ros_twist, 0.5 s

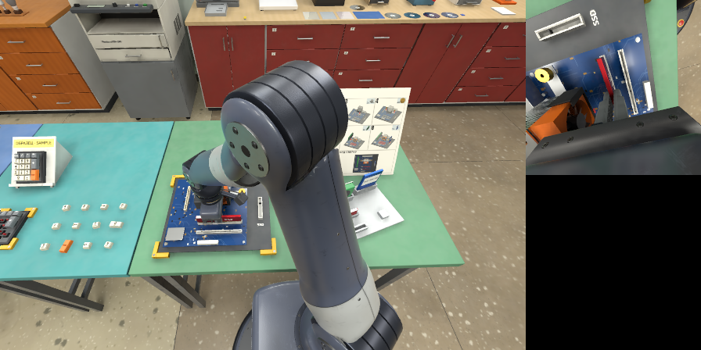R 350 285 57, 0 -1 -100, -100 -3 0, 6. Base. Head 0 52. Camera 16 154 688, 62 0 -79, 0 -100 0

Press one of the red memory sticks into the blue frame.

twist: {linear: {x: -0.001, y: 0.000, z: -0.013}, angular: {x: 0.00, y: 0.00, z: 0.00}}
gripper: {position: 0.000}
cmd_vel: {linear: {x: 0.000, y: 0.000}, angular: {z: 0.000}}
head: {pan: 0.00, tilt: 0.00}
